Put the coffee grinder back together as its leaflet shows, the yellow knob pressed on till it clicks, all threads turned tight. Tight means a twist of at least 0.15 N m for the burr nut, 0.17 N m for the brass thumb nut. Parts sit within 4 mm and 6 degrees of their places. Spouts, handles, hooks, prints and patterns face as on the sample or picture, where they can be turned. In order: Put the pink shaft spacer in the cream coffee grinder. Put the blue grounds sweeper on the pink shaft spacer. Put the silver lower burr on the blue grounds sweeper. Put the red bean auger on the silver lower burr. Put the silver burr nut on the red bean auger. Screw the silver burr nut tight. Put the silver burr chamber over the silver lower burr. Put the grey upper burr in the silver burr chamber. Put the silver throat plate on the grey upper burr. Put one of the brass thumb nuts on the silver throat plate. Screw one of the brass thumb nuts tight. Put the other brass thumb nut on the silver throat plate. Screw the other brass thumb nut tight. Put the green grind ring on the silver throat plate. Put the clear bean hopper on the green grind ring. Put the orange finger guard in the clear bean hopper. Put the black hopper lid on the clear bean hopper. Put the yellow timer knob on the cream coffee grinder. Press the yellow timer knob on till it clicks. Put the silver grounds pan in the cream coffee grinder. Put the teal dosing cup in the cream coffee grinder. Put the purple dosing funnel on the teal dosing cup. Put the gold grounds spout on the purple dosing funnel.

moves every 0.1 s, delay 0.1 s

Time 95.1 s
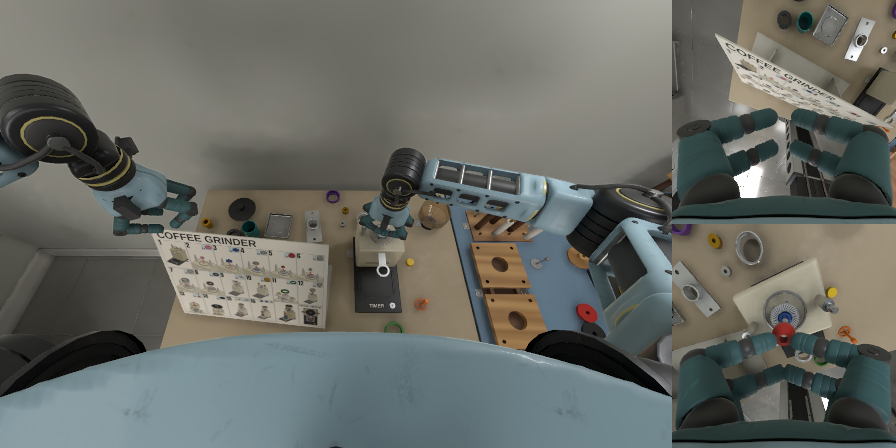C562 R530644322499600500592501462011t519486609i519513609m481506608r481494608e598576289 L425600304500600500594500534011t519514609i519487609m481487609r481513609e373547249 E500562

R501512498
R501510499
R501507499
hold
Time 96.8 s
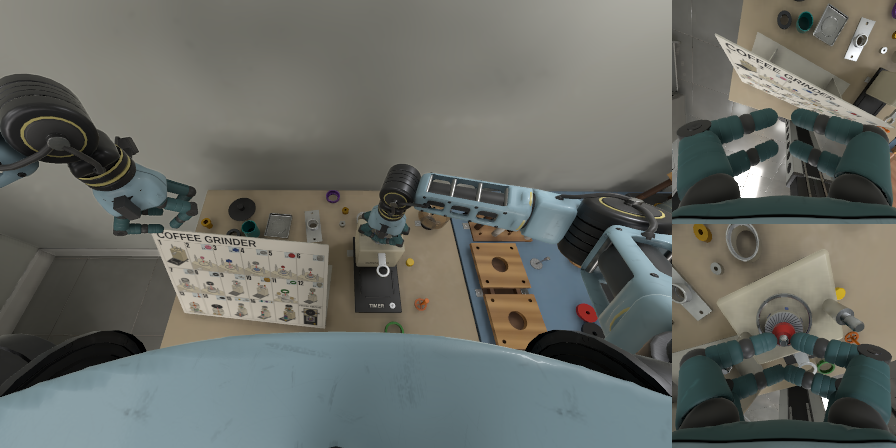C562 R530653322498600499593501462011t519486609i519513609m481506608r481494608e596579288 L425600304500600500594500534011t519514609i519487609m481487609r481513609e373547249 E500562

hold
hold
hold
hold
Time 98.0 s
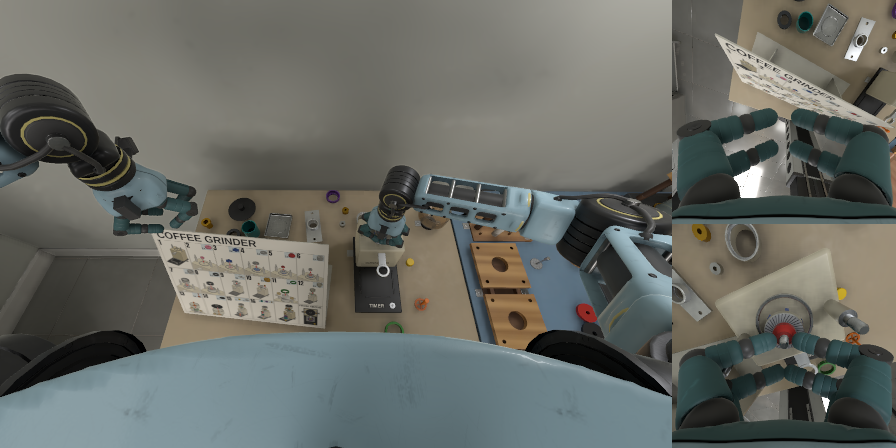C562 R530654322498600499592501462014t519485609i519515609m481507608r481493608e596580288 L425600304500600500594500534011t519514609i519487609m481487609r481513609e373547249 E500562

Rt500498500i500502500m500507500r500493500
Rt500501500i500499500m500507500r500493500
hold
R501499498
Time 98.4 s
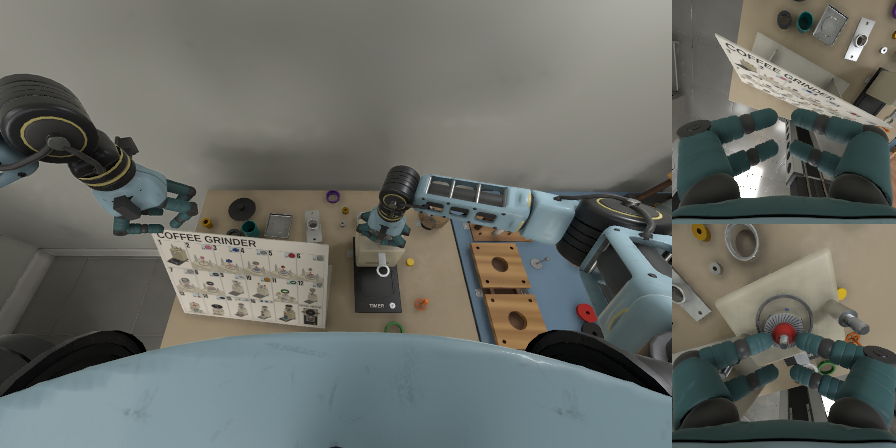C562 R530654322498600499592501462019t519483609i519517609m481514609r481486609e596580288 L425600304500600500594500534011t519514609i519487609m481487609r481513609e373547249 E500562

R501497498
R501491499
R501482499
R501473499
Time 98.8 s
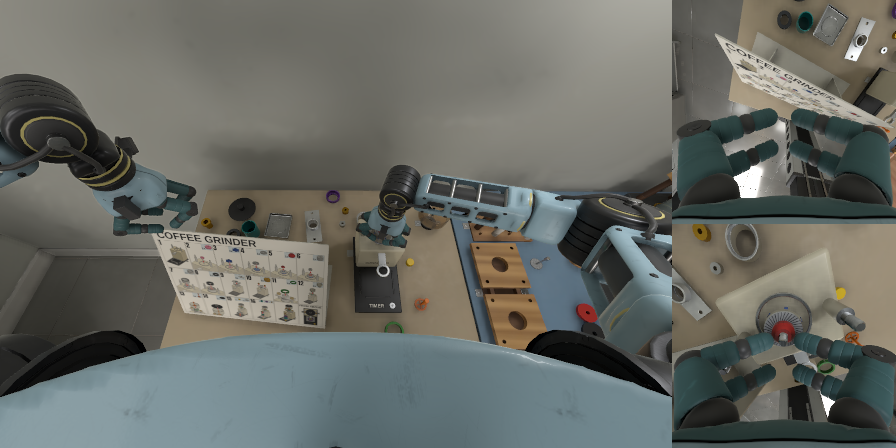C562 R530652322498600499592501462017t519483609i519517609m481516609r481484609e597579287 L425600304500600500594500534011t519514609i519487609m481487609r481513609e373547249 E500562

R500466499
R501466499
R501472499
R501481499
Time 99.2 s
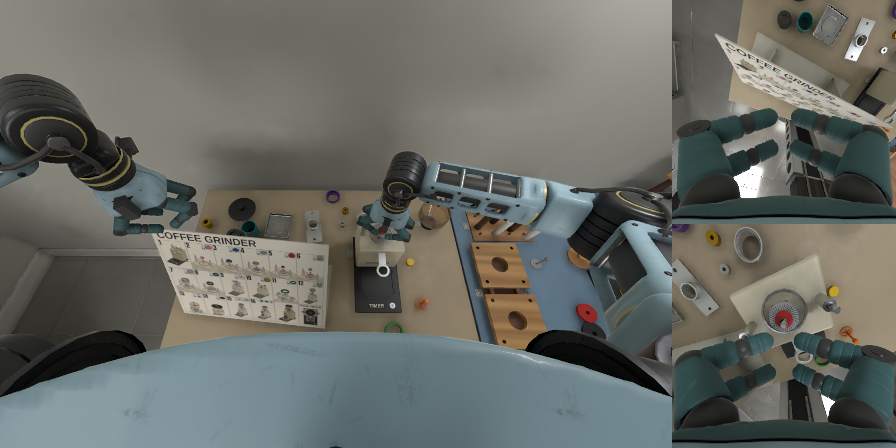C562 R530643322498600500592501462017t519483609i519516609m481516609r481484609e598576288 L425600304500600500594500534011t519514609i519487609m481487609r481513609e373547249 E500562

R500489499
R500495499
hold
hold
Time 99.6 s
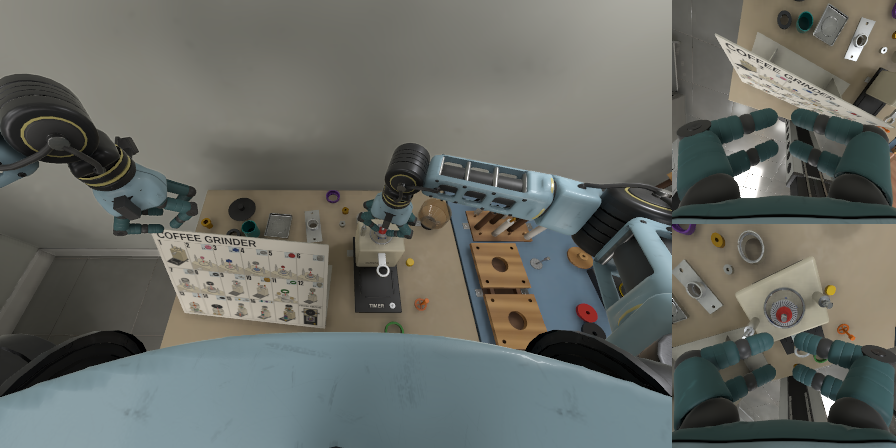C562 R530640322498600500592501462017t519483609i519516609m481516609r481484609e599574288 L425600304500600500594500534011t519514609i519487609m481487609r481513609e373547249 E500562

hold
Rt500498503i500502503m500502503r500498503
Rt500488513i500512513m500512514r500488514
Rt500472521i500530522m500530522r500470522
Rt500462518i500541519m500542519r500458519
Rt500465507i500536509m500536509r500463509
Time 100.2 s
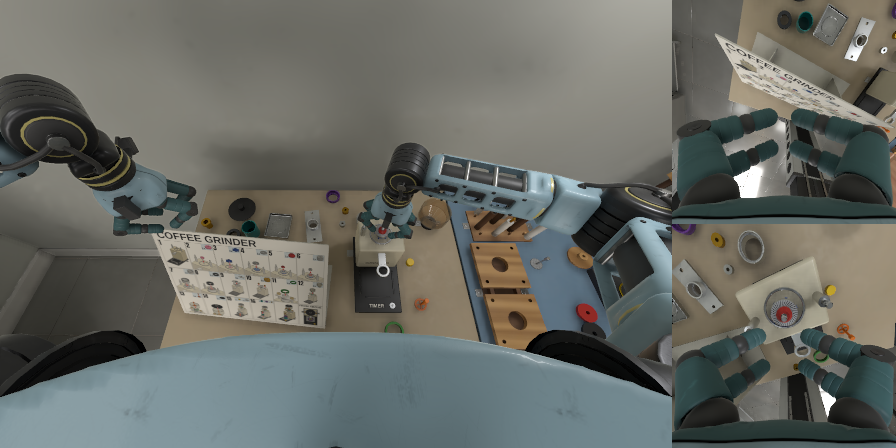C562 R530640322498600499592501462042t519470623i519528622m481528622r481472622e599574288 L425600304500600500594500534011t519514609i519487609m481487609r481513609e373547249 E500562

Rt500479501i500524501m500524501r500476501
Rt500490499i500511499m500511499
hold
Rr500499500
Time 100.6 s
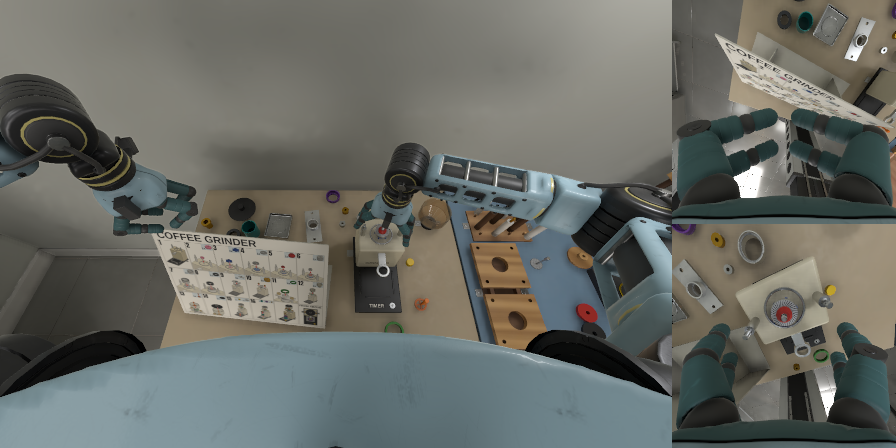C562 R530640322498600499592501462112t519435631i519565631m481565631r481435631e599574288 L425600304500600500594500534011t519514609i519487609m481487609r481513609e373547249 E500562

R498498499499501500500t500512500i500488500m500488500r500512500
R494495499499503500500i500488500
R485489499497506501500t500511500i500489500m500489500r500511500
R474482498495511502500t500511499i500490499m500490499r500511499
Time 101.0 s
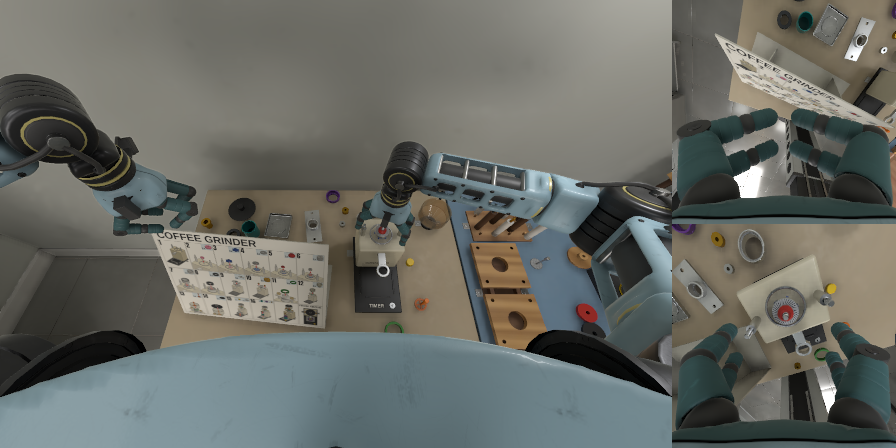C562 R529639322498600499592501460095t519445631i519556632m481556632r481444631e598574289 L425600304500600500594500534011t519514609i519487609m481487609r481513609e373547249 E500562

R462474498493515503500t500511500i500490500m500489500r500511500
R451467498492519504500t500511500i500489500m500489500r500511500
R444462498491522506500t500512500i500489500m500488500r500512500
R441460497491524507500t500512500i500489500m500489500r500512500
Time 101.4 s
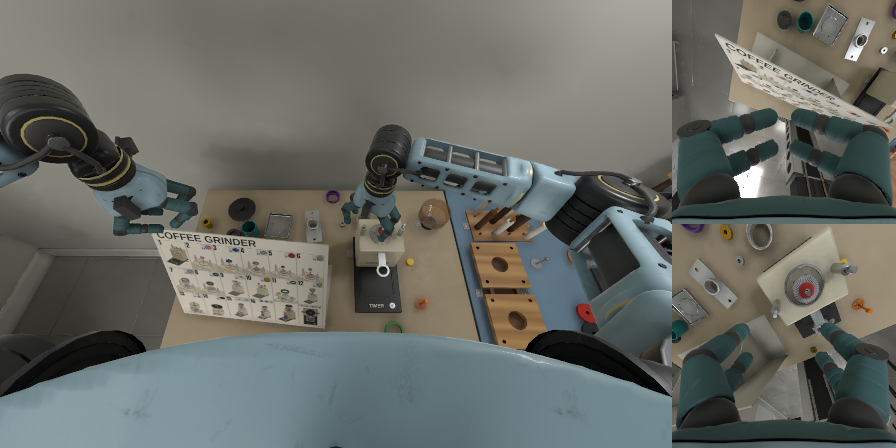C562 R517631322495600492584500446070t519458631i519544632m481544631r481456631e591575293 L425600304500600500594500534011t519514609i519487609m481487609r481513609e373547249 E500562

R442460497491523508500t500512500i500489500m500489500r500512500
R447463496492522508500t500512500i500488500m500488500r500512500
R456469497494518507500t500505500i500488500m500488500r500512500
R468477497495513505500t500505500i500495500m500494500r500505500
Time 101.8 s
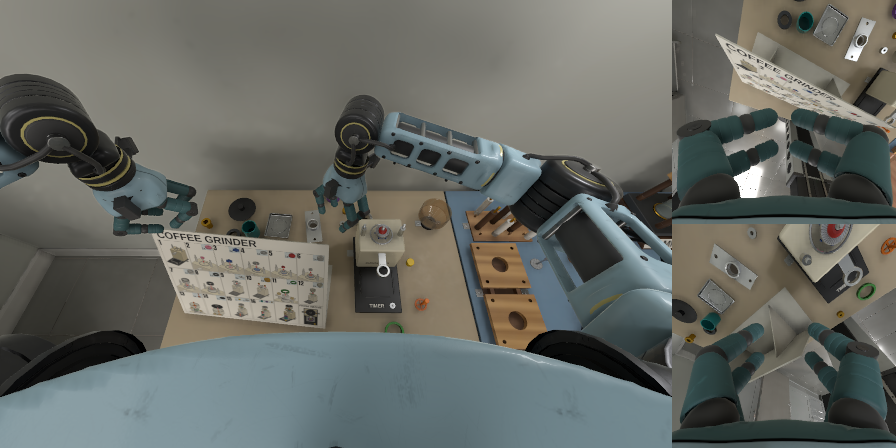C562 R499619321484598486569500427042t519473631i519531632m481530632r481470631e579574299 L425600304500600500594500534011t519514609i519487609m481487609r481513609e373547249 E500562

R479485498497508503500i500494500m500495500r500505500
Rt500504499i500495499m500495499r500505499
Rt500501500i500498500m500498500r500501500
R499498499500501501500i500499500m500499500r500501500
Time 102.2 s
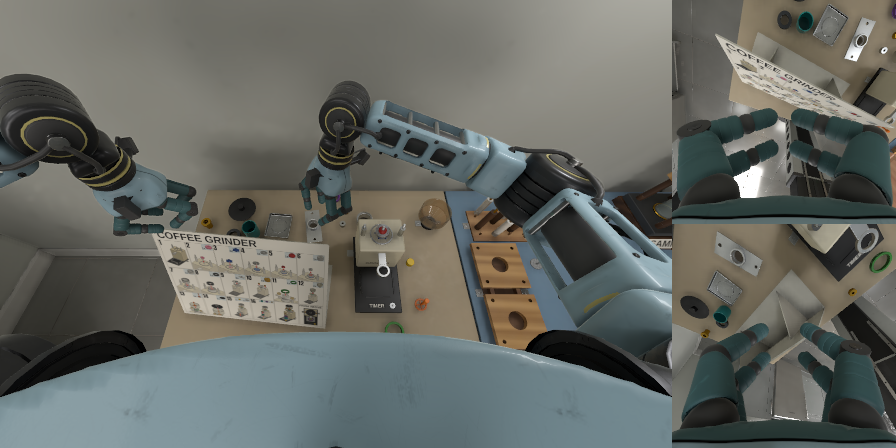C562 R492615321480597484562500421031t519477631i519524631m481523631r481477631e573573301 L425600304500600500594500534011t519514609i519487609m481487609r481513609e373547249 E500562

hold
hold
hold
B503499500
B513495500
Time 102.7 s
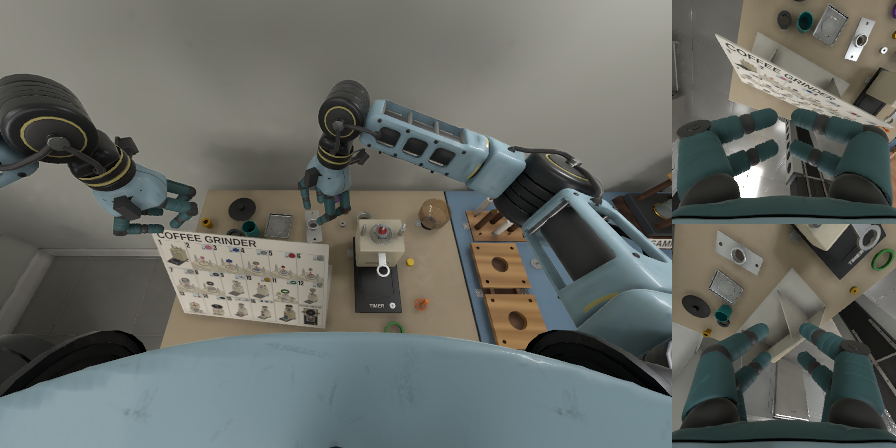C562 R492615321479597484561500421031t519477631i519524631m481524631r481477631e573573301 L425600304500600500594500534011t519514609i519487609m481487609r481513609e373547249 E500562

B526491500
B537486500
B544484499
B547482499
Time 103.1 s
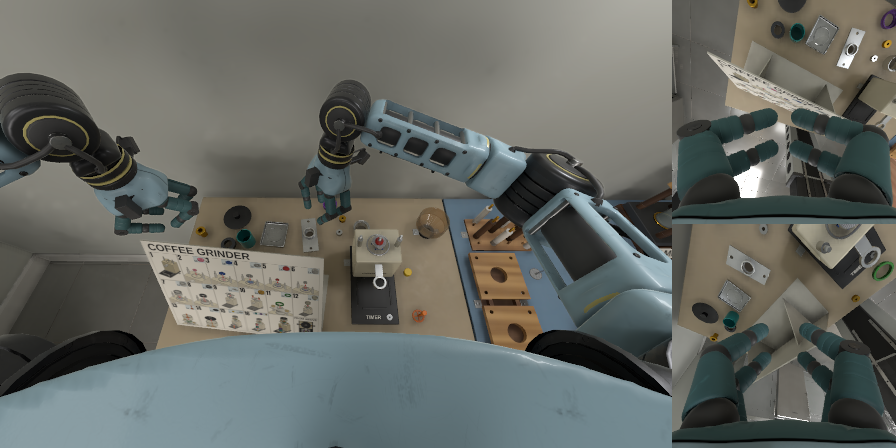C562 R492614321480597484561500421031t519477631i519524631m481524631r481477631e573573300 L426600305500600500594500534011t519514609i519487609m481487609r481513609e373546248 E500562

B544484499
B536487500
R499498493 B524491500
B511496500
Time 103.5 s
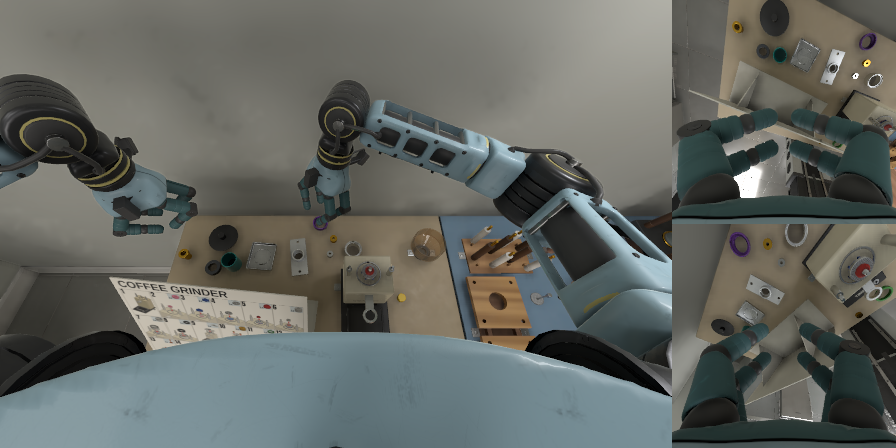C563 R491615319479596484561500421031t519477631i519524631m481523631r481477631e573573299 L425600303500600499594500534011t519514609i519487609m481487609r481513609e372547246 E500562

hold
hold
hold
hold
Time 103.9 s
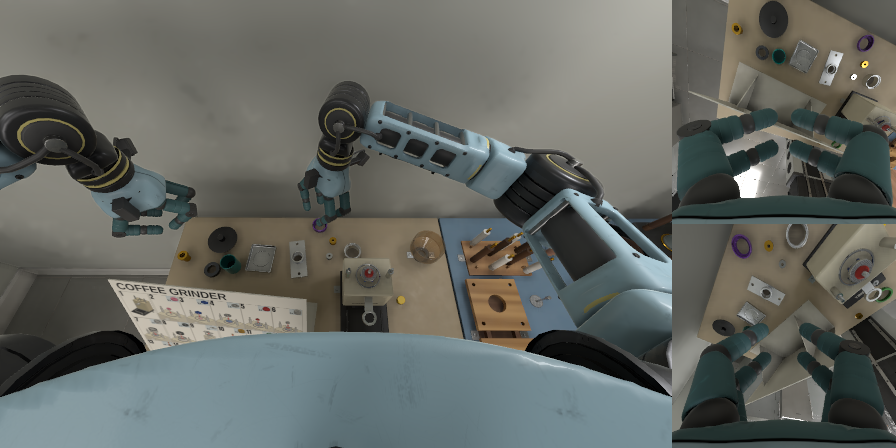C562 R492614320479597484561500421031t519477631i519524631m481523631r481477631e574573302 L425600304500600500594500534011t519514609i519487609m481487609r481513609e373547249 E500562

hold
hold
hold
hold
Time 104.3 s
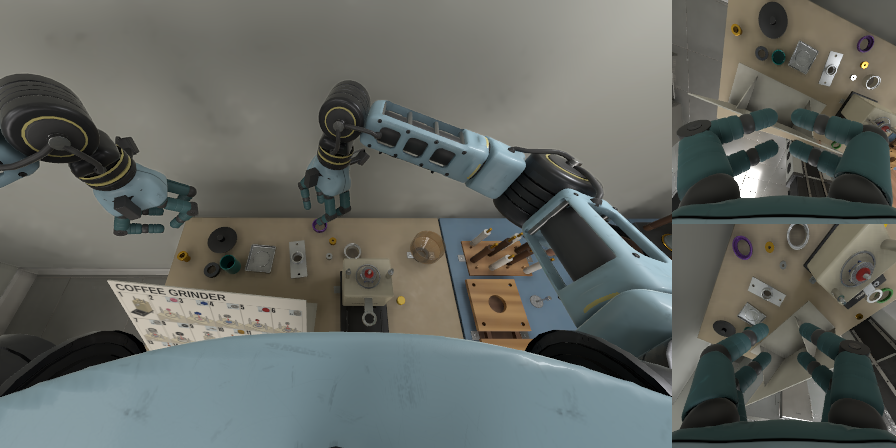C562 R492615320479596484561500421031t519477631i519524631m481523631r481477631e573573301 L425600304500600500594500534011t519514609i519487609m481487609r481513609e373546248 E500562

hold
hold
hold
R501505500
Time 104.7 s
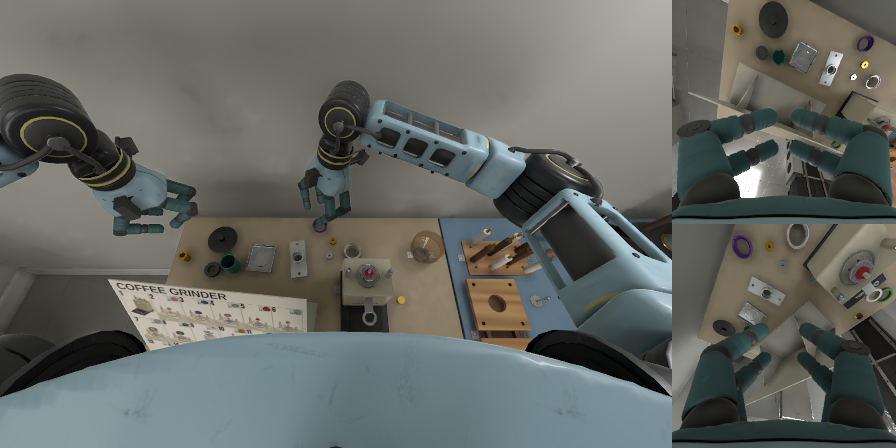C562 R492615321479597484561500421031t519477631i519524631m481523631r481477631e574573301 L425600304500600500594500534011t519514609i519487609m481487609r481513609e373547249 E500562

R501512499
R501525499
R501538499
R502551500
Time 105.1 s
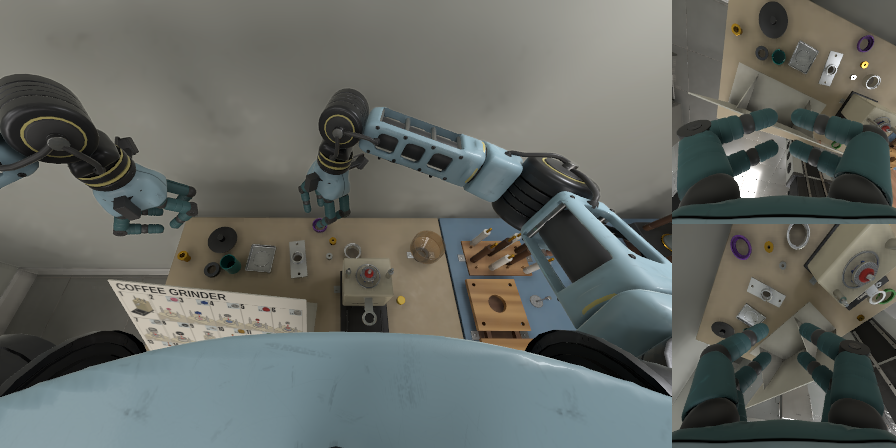C562 R492619321479597484561500421031t519477631i519524631m481523631r481477631e573575301 L425600304500600500594500534011t519514609i519487609m481487609r481513609e373547249 E500562

R502560500
R502566501
R501568501
R501570501
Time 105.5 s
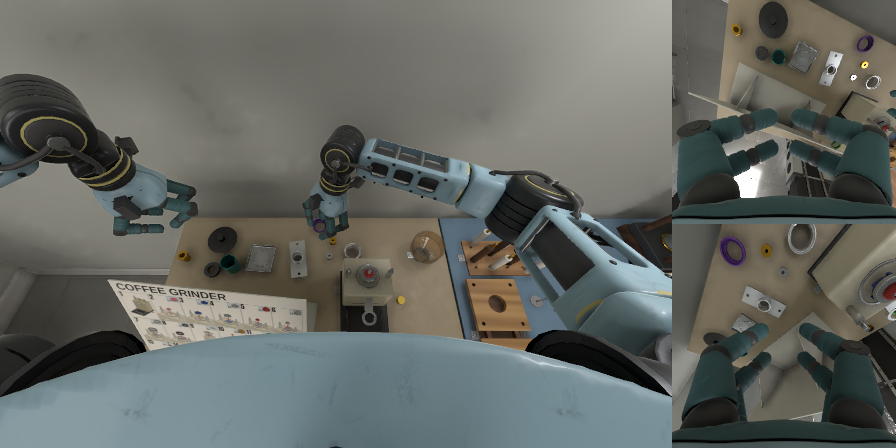C562 R492637321480596483561499421031t519477631i519524631m481523631r481477631e573581298 L425600304500600500594500534011t519514609i519487609m481487609r481513609e373547249 E500562

R501570500
R501570500
R502569500501501500500
R502565500
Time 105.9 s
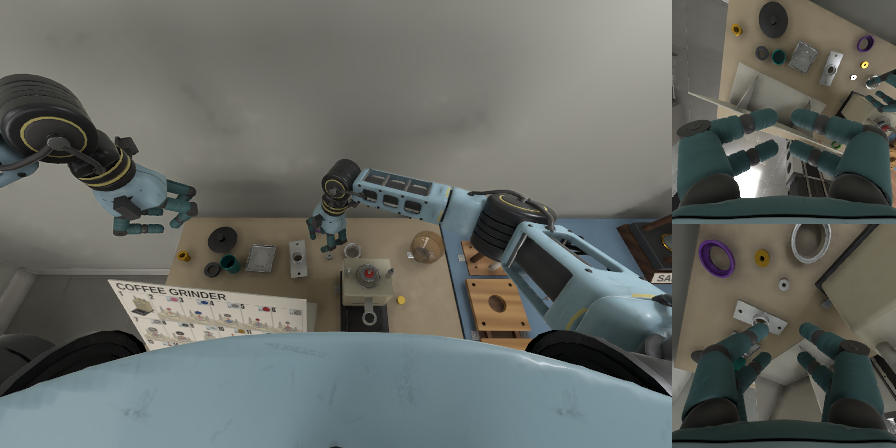C562 R492659322480596483561499421031t519477631i519524631m481523631r481477631e569588294 L425600304500600500594500534011t519514609i519487609m481487609r481513609e373547249 E500562

R502558500
R502545500
R502531499
R501518499
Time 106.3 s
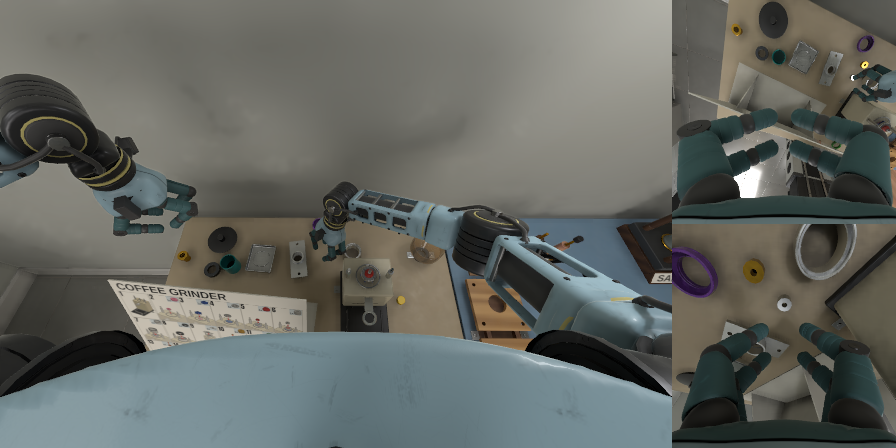C562 R492676322480596483561499421031t519477631i519524631m481523631r481477631e562593291 L425600304500600500594500534011t519514609i519487609m481487609r481513609e373547249 E500562

hold
hold
hold
hold
